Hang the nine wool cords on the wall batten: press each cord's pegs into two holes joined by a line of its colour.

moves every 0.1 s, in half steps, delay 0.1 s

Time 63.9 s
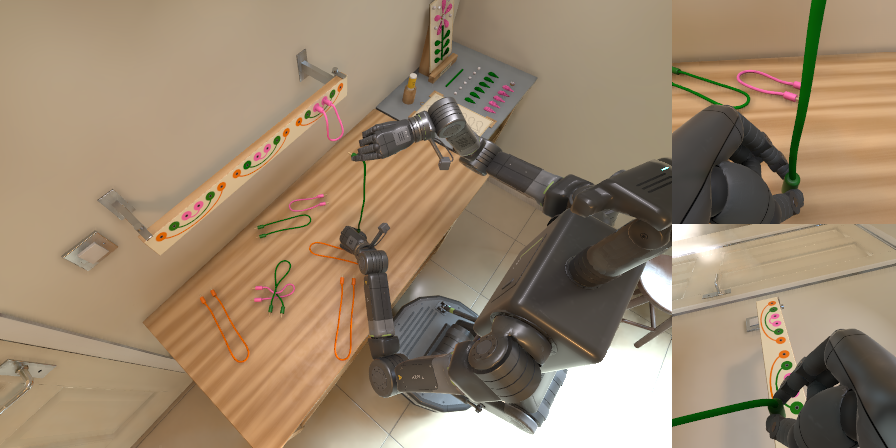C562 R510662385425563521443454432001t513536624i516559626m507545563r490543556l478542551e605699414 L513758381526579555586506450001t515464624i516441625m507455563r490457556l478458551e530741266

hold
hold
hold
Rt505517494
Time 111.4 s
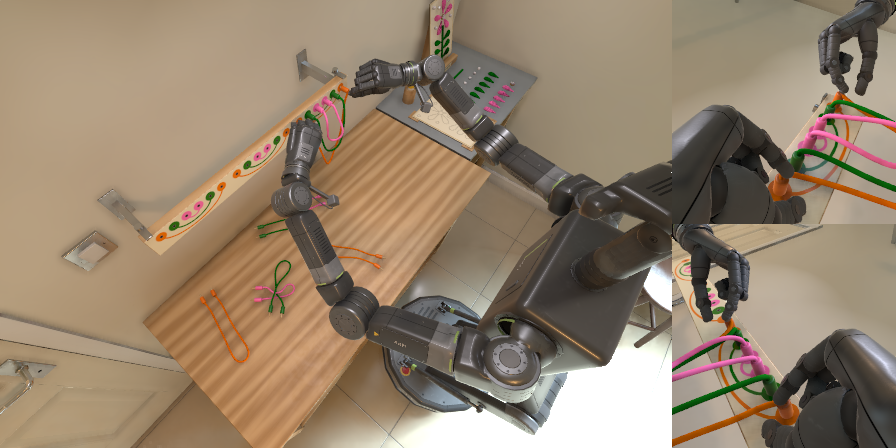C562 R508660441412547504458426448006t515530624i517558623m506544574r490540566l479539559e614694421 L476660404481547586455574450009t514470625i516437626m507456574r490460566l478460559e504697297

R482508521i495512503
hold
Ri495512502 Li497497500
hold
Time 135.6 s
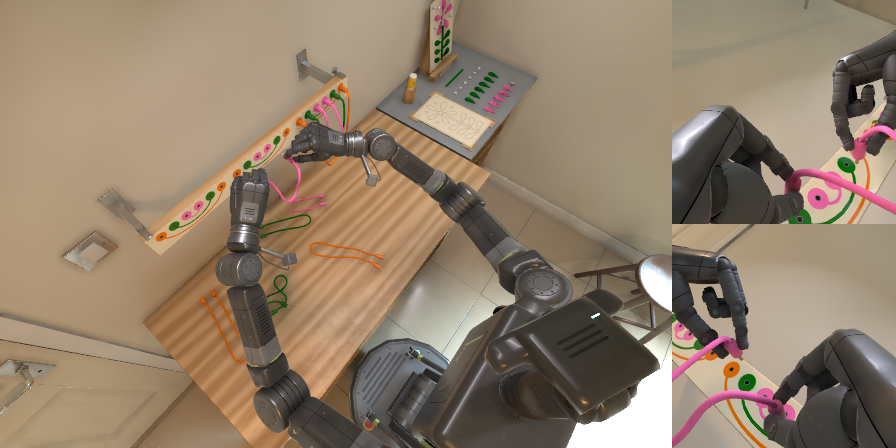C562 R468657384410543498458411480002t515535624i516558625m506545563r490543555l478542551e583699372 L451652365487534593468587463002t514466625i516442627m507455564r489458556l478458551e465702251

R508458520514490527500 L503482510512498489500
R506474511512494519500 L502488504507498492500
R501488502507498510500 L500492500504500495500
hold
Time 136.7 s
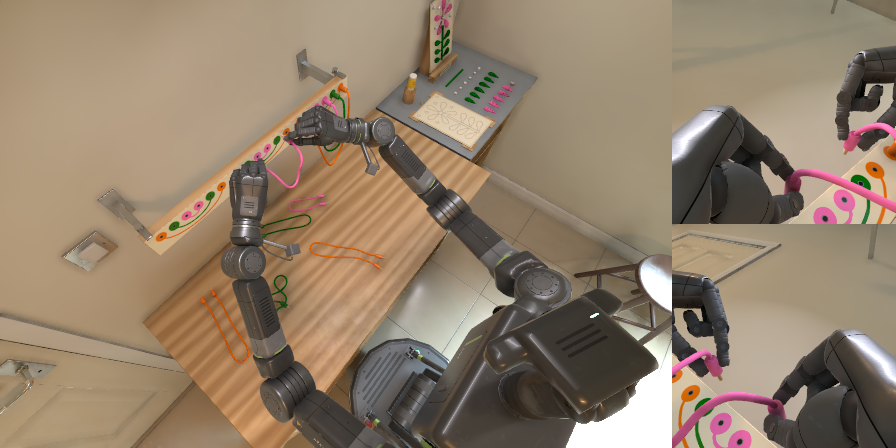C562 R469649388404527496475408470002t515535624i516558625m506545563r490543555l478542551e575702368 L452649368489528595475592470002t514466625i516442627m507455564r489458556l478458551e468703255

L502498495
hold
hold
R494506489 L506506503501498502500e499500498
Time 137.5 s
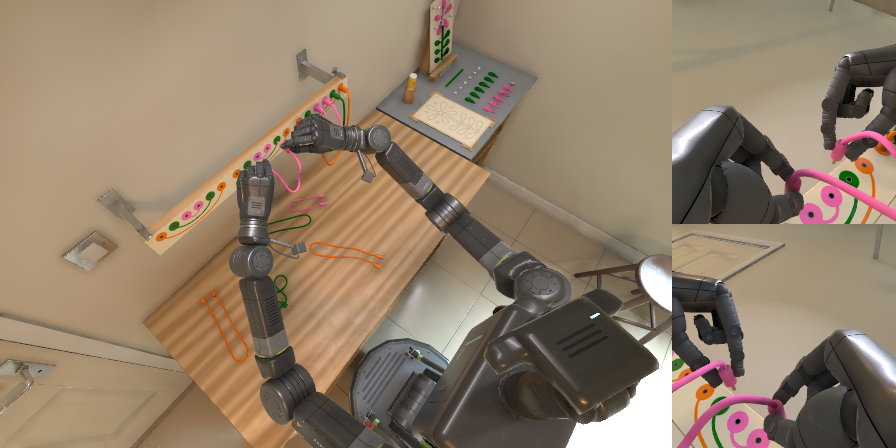C562 R466653384404527496475408470002t515535624i516558625m506545563r490543555l478542551e574705366 L454653371485526595474592471002t514466625i516442627m507455564r489458556l478458551e468704254

R472522490503500501500 L502522526502494504500
R478512500 L494510519502494504500
R484502504 L492502511504496503500
R493498504 L495498503
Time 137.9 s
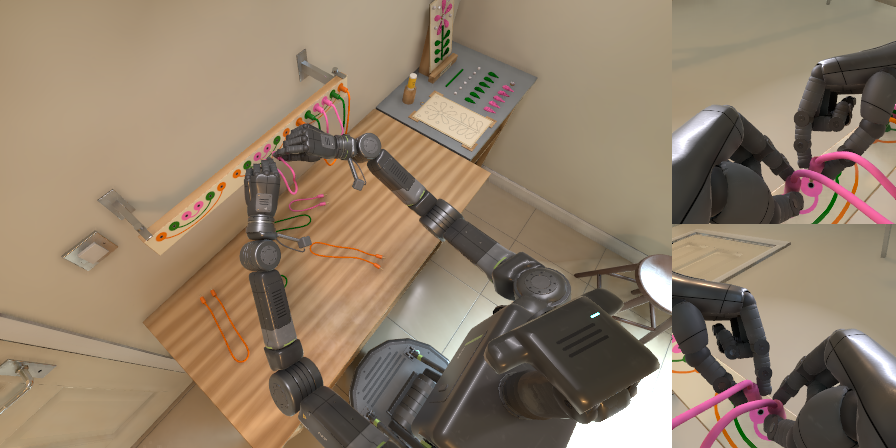C562 R461658384404526497476408469002t515535624i516558625m506545563r490543555l478542551e570707363 L454658376481524595473592471002t514466625i516442627m507455564r489458556l478458551e472706258

Rt503514495
hold
hold
hold
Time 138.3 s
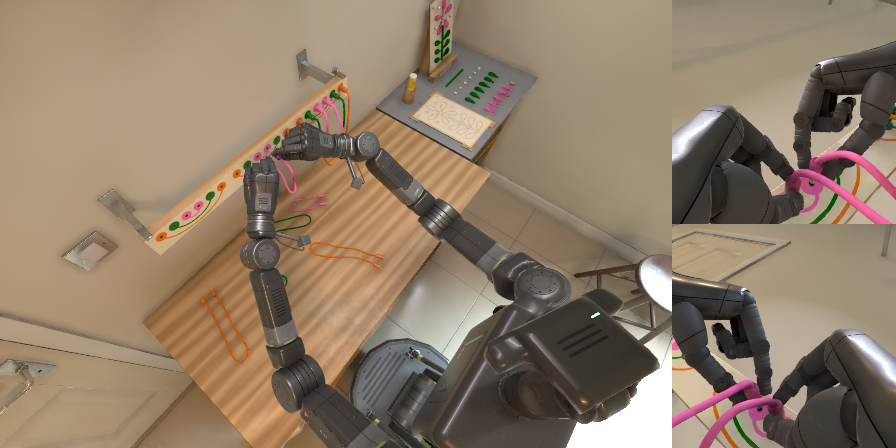C562 R460658384404526497476408469002t516535624i516558625m506545563r490543555l478542551e569707363 L454658377481523595473592472002t514466625i516442627m507455564r489458556l478458551e473706259

hold
L498496496
hold
hold
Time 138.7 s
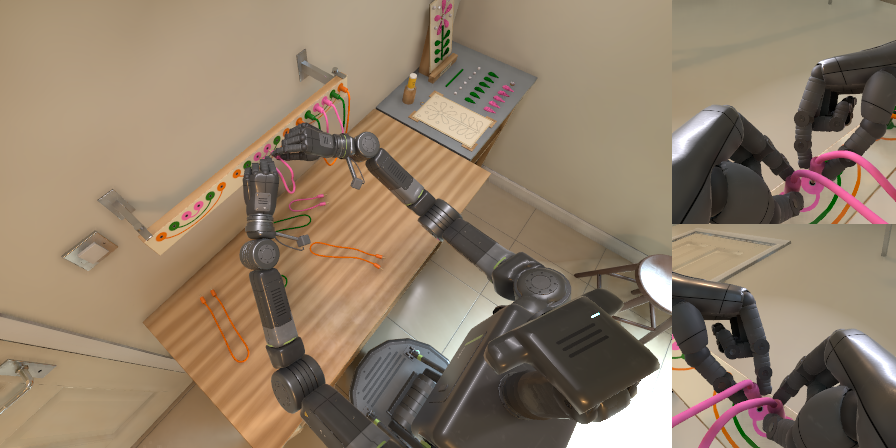C562 R460658384404526497476408469002t516535624i516558625m506545563r490543555l478542551e569707363 L453658377481523595473592472002t514466625i516442627m507455564r489458556l478458551e473706259

hold
hold
R502496499501502502500 L500498496
R501496502 L498498496
R497496504 L496498500
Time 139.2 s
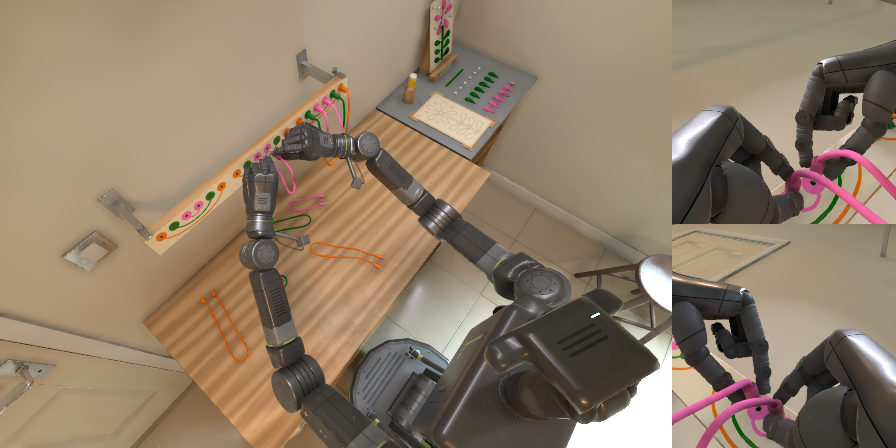C562 R460658385403526497476408469002t516535624i516558625m506545563r490543555l478542551e569707363 L453658377481523595473592472002t514466625i516442627m507455564r489458556l478458551e473706259

R495496503 L495496503
R495496503 L496496502
L497498499
R499498498
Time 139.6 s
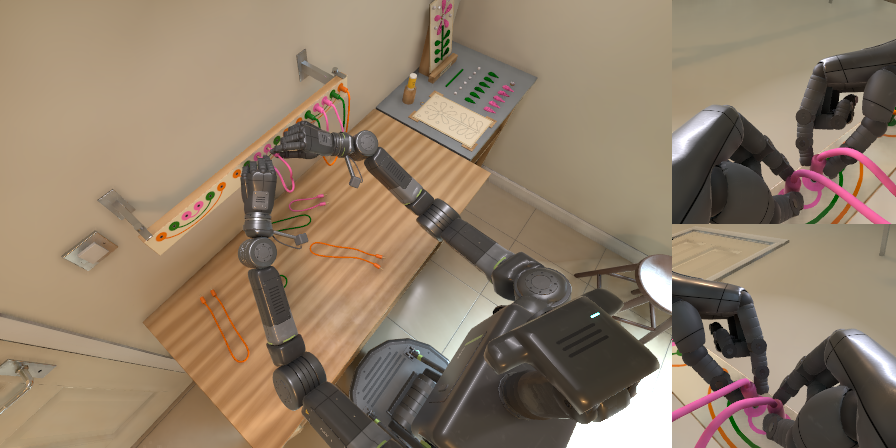C562 R459658386403526498476408469002t516535624i516558625m506545563r490543555l478542551e567706363 L452658378481524595473592472002t514466625i516442627m507455564r489458556l478458551e474705260

Rt501513496
L501496497
hold
hold
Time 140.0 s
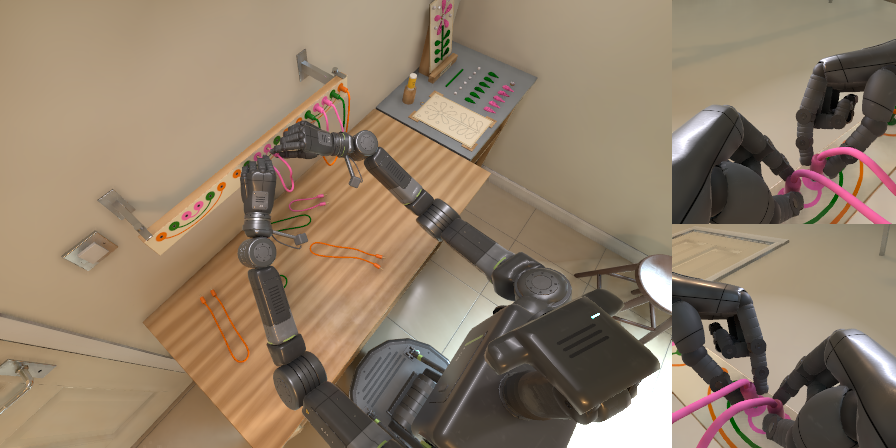C562 R459658386403526498476408469002t516535624i516558625m506545563r490543555l478542551e567706363 L452658378481524595473592472002t514466625i516442627m507455564r489458556l478458551e474705261

hold
R499498498t501520492i503480492r500500501 L498496496t503486495i502514495
R497498499t502524490i504477490 Lm500500499
R496498500t502525489i504476489 L497498499t502485495
R495500503t502524490i505476489 L494500501i502514495r500499499
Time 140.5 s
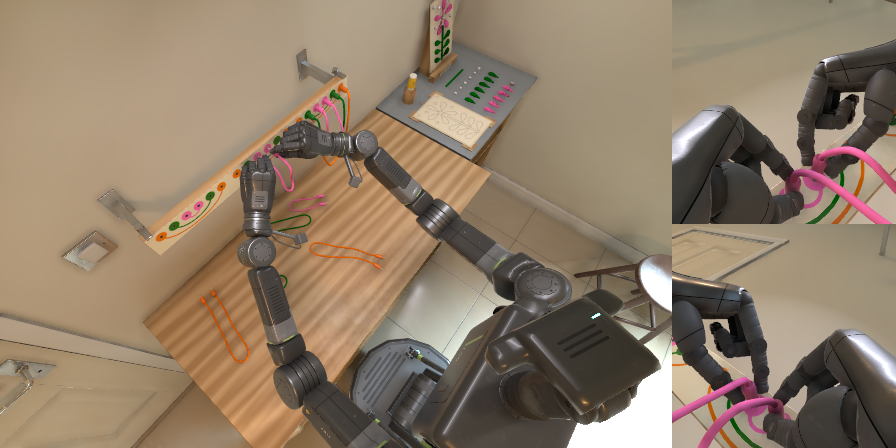C562 R459658386403526497476408469001t516535624i516558625m506545563r490543556l478542551e567706363 L452657378481523595473592472002t514465625i516442626m507455564r489458556l478458551e474705261

R491502505r500500499 L491502505
R490502507 L489502506t502484495i502515494
R487504509 L488502506t502481494i502518493
R486504512 L484504508t502479492i503520492
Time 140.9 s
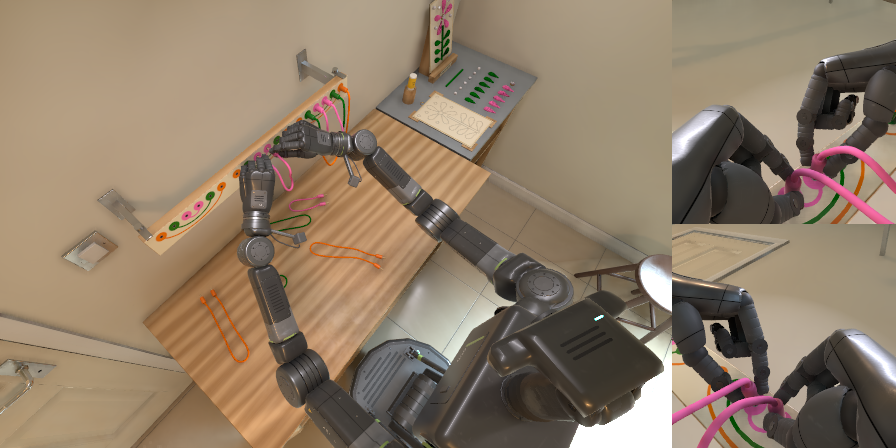C562 R458658386403525497477408469001t517536624i516558625m506545563r490543556l478542551e566705362 L451657378481523595473592472002t515465625i516442626m507455563r490457556l478458551e475705262

R487504509 Lt502476491i504523491
Lt503474489i505525489
Lt503472488i505528487
hold
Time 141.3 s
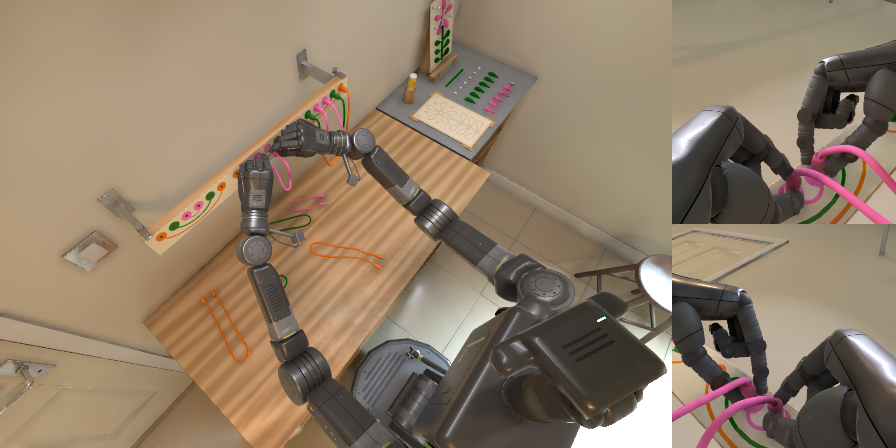C562 R458658387403525497477408469001t517536624i516558625m506545563r490543556l478542551e564704362 L450658379481523595473592472001t515465624i517442626m507455563r490457556l478458551e476704263

hold
hold
R493504504t500521491i504478490 L492502502t502475490i504526489
R495502503t500510497i502490497 L494502501t501489496i502512496
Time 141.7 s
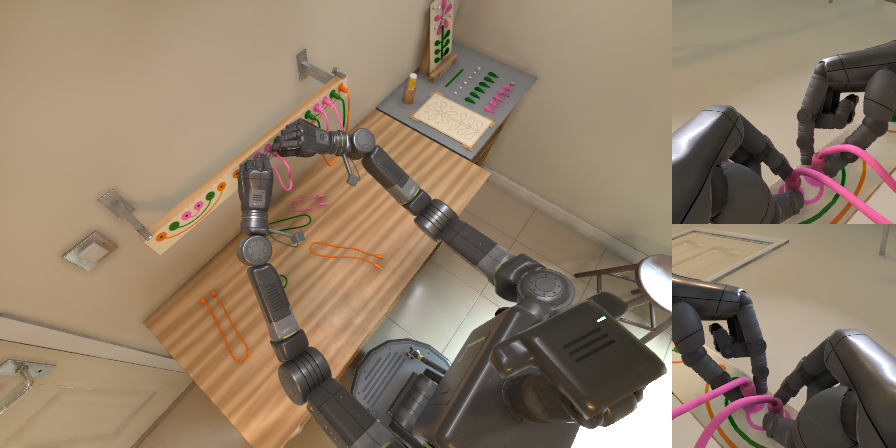C562 R458658387403525497477408469001t517536624i516558625m506545563r490543556l478542551e564704362 L450658379481523595473592472001t515465624i516442626m507455563r490457556l478458551e476704263

R496500502t500499500i499500500 L497500499t500501500i499500500
R500498496t500499500i499501500 L501498497i499499500
R511496486t500498500i499501500 L511498487t500501500i499498500
R525496474t500498500i500502500 L526498475t500502500i500498500
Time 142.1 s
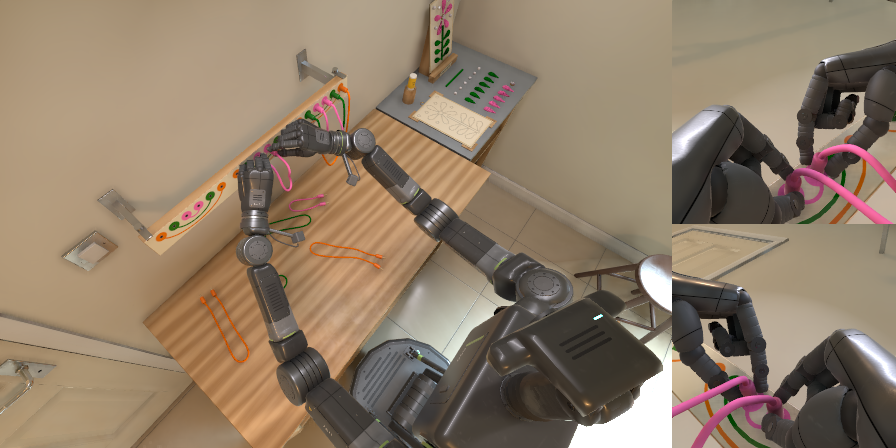C562 R457658387403526497476408469003t517534624i516560626m506545563r490543556l478542551e565704362 L450658379481523595473592472004t515466625i516441627m507455563r490457556l478458551e475704263

R539494462 L541498461t500504500i500497499
R546498458t500499500e549528508 L546498454t500505500i499495499m500502503r500502503l501502503e470516450
R538510469t499499500i499501500m500500503r500499502l500499501e541524506 L533508460497504499500t500502500i499497499m500503505r501503504l500501503e476512458
R523520488497498499500t498498500m500499507r500498506l501498505 L514518475495508496500m500500506r500501505l500501504e486508473
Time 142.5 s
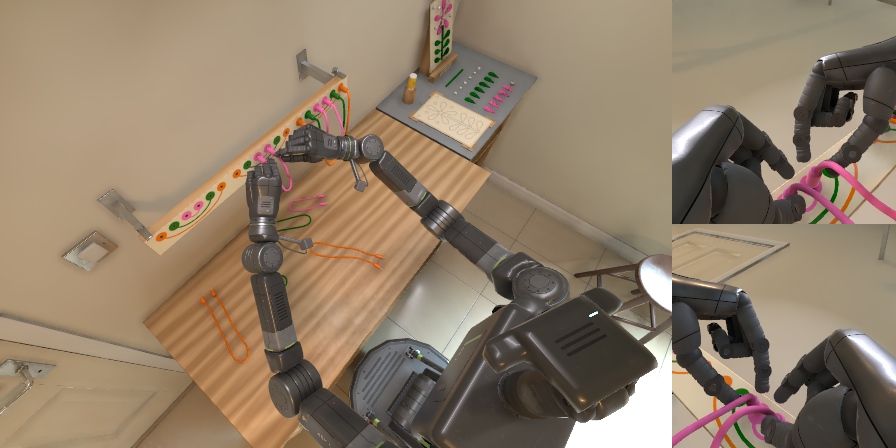C562 R464658382403526498476408469006t517532624i516562626m506545563r490543556l478542551e573709364 L456658373480523595473592472008t515470625i516437626m507456563r490457556l478458552e471708255

R505520504496498497500i499501500m500499504r500498505l500498504 L495520491495510494500m500500504r500501503l500501502
R495514512i500501500m500499506r500497504l501499506 L485514501495510494500i500501500l501502504
R486506512m500500505r500499505 L483504507m499500502r500500502
R485498510m500500505l501500504 L485500510499504498500m499500502r500500502l501501503
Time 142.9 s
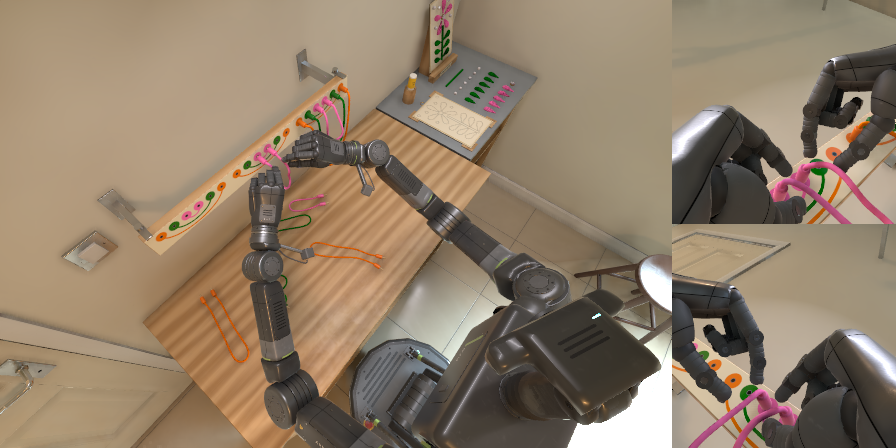C562 R466662382404527497475408470008t515531624i515563626m507544569r490540561l478540555e576712363 L457662371487527595474592470009t515470625i515436626m507457569r490460561l478460556e469708252

R483496511l500500502 L485496510m500500502r500500502
R486496512m500500502r500500502 L485496510m500500502r500500502l500500502
R486496507r500500501 L487496509m500500502r500500502
R487496509 L487498509m500500502r500500502
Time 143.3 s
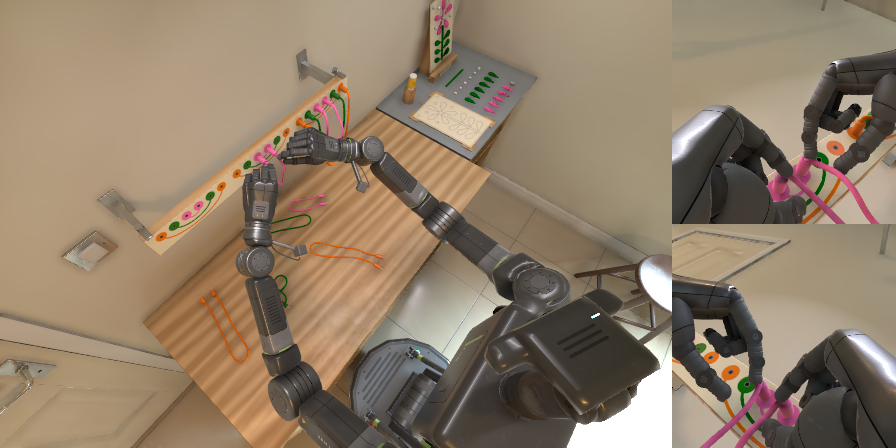C562 R463662384404527496476408470007t515530624i516562625m507544574r490540565l478539559e572710363 L454662374489528595474592470008t515470625i516437625m506457571r490460564l479461559e471707256

R484500513i499503500 L483500511i499498500m500500502
R481502516i499505501 L478502514m500499502
R478506518i498507502 L472506515i498496501
R475508522i497509502 L468510517
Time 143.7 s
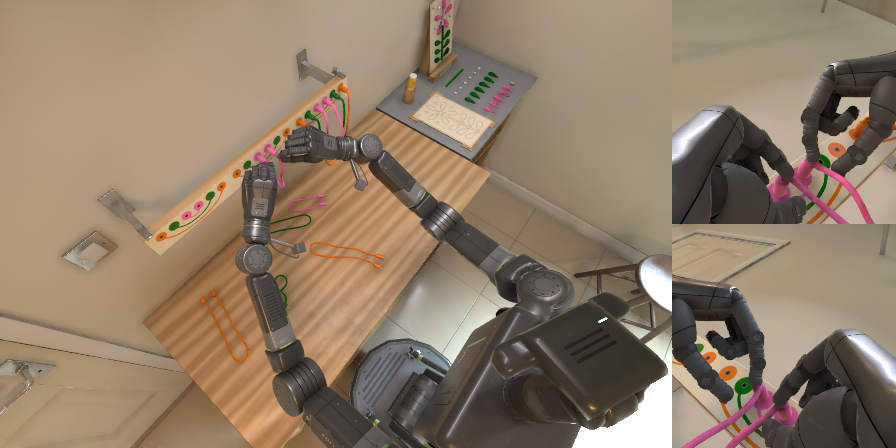C562 R462661385404526496476408469005t515530624i517557623m507544574r490540566l478539559e569708362 L454661375489527596474592471007t515470625i516439625m506457574r490460566l478461560e473706259

R475508522i497511503 L468512517i498496501
R477508521i496513503l501500501
Ri496515504 L474510511
R479510520i495517504 L474510511i497496501
